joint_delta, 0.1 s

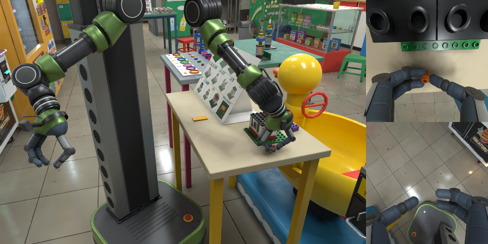R joints 94 -34 102 48 -81 33, 189 -381 120, 24 -34 -91, -86 -51 -4, 30, tips 0 -24 130, 12 23 131, -12 23 131. L joints -2 8 49 -50 -43 -92, 476 263 8, -1 0 -100, 61 79 -1, 6, tips 0 12 129, 12 -12 131, -12 -11 131. Torso joints 815. Base. Camera 861 -494 542, -67 58 -46, 67 74 -3

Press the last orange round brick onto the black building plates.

R501500500500499499501t500500500i500500500m500500500 L497476557517479474494t500497498i500503499m500503499 B500500500
